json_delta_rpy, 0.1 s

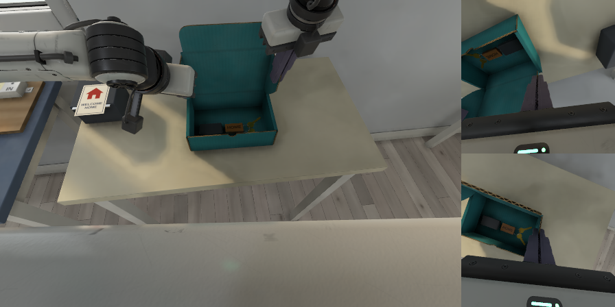R 542 -121 166, 28 6 -96, 29 -96 3, 2. L 523 110 136, 60 -8 -80, 17 99 3, 2. Base. Head -1 60. Camera 136 -1 506, 50 -1 -87, -2 -100 0

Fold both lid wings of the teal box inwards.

{"right": {"position": {"x": -4.2, "y": 2.5, "z": -2.6}, "rotation": {"roll": 0.4, "pitch": -2.1, "yaw": -3.6}, "grip": 0.00}, "left": {"position": {"x": -2.9, "y": -3.2, "z": -2.8}, "rotation": {"roll": -0.8, "pitch": -2.2, "yaw": 3.5}, "grip": 0.00}}
